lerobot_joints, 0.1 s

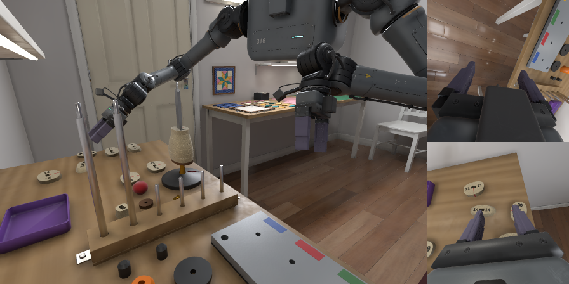R joints 14 58 -32 99 -17 -43 -100, 590 -424 85, 75 -15 -65, -20 -98 0, 60. L joints -1 43 -43 142 30 -108 111, 329 224 122, 31 18 -93, 95 -10 30, 94. Torso joints 425. Base. Camera 854 386 297, -70 -64 -31, -67 74 -2
{"right_j1.pos": 13.8, "right_j2.pos": 58.0, "right_j3.pos": -31.6, "right_j4.pos": 99.4, "right_j5.pos": -17.1, "right_j6.pos": -42.9, "right_j7.pos": -100.4, "right_grip.pos": 63, "left_j1.pos": -0.5, "left_j2.pos": 43.1, "left_j3.pos": -43.1, "left_j4.pos": 141.8, "left_j5.pos": 29.5, "left_j6.pos": -108.0, "left_j7.pos": 110.6, "left_grip.pos": 100, "t1.pos": 425.1, "forward.pos": 0.0, "left.pos": 0.0, "turn_left.pos": 0.0}

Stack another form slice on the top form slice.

{"right_j1.pos": 17.1, "right_j2.pos": 53.5, "right_j3.pos": -31.3, "right_j4.pos": 92.1, "right_j5.pos": -15.7, "right_j6.pos": -50.5, "right_j7.pos": -97.8, "right_grip.pos": 63, "left_j1.pos": -0.5, "left_j2.pos": 43.1, "left_j3.pos": -43.0, "left_j4.pos": 141.8, "left_j5.pos": 29.6, "left_j6.pos": -108.0, "left_j7.pos": 110.6, "left_grip.pos": 100, "t1.pos": 425.1, "forward.pos": 0.0, "left.pos": 0.0, "turn_left.pos": 0.0}
